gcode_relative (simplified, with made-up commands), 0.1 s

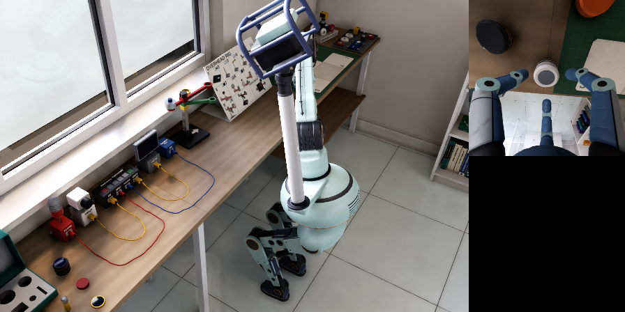R 264 -561 87, -1 -1 -100, -40 -92 1, 69, tips 0 -42 147, 37 21 147, -37 21 147. Base. Camera -617 1392 1309, 43 -64 -63, -83 -56 0

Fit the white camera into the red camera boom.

G91 G1 X0.0 Y0.0 Z-10.2 A0.0 B0.0 C0.0 S68.3
